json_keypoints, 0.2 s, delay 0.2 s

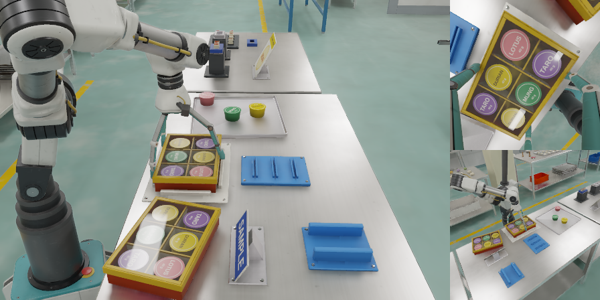R 394 -239 32, 4 -1 -100, -94 35 -4, 175, tips 0 -110 191, 73 53 198, -75 54 197. Base. Camera 227 -1166 598, 26 83 -50, 95 -30 -1
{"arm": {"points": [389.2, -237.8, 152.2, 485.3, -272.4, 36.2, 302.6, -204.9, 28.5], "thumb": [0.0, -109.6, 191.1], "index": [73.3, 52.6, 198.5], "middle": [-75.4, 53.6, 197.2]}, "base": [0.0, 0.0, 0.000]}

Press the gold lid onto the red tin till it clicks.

{"arm": {"points": [392.9, -239.6, 153.8, 480.9, -271.5, 34.0, 305.5, -207.1, 33.6], "thumb": [0.0, -90.6, 199.1], "index": [62.9, 41.4, 202.7], "middle": [-66.2, 42.3, 201.3]}, "base": [0.0, 0.1, 0.000]}
